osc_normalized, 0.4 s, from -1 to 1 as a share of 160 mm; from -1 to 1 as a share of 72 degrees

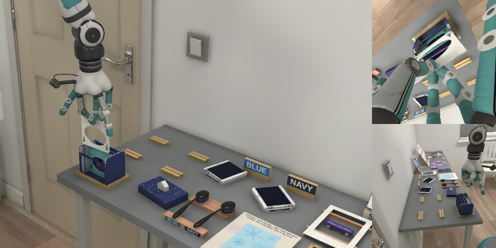R 430 -49 194, 5 1 -100, 98 22 5, 1, tips 0 -7 146, 100 -33 140, 6 6 148, -7 7 147, -89 -29 145. Camera -200 -1191 772, 59 70 -41, 78 -63 4

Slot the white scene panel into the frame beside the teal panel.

[0.001, -0.009, -0.043, 0.036, -0.012, -0.019, 1.00, 0.000, 0.000, 0.000, 0.000, 0.000, 0.000, 0.000, 0.000, 0.000, 0.000, 0.000, 0.000, 0.000, 0.000, 0.000]
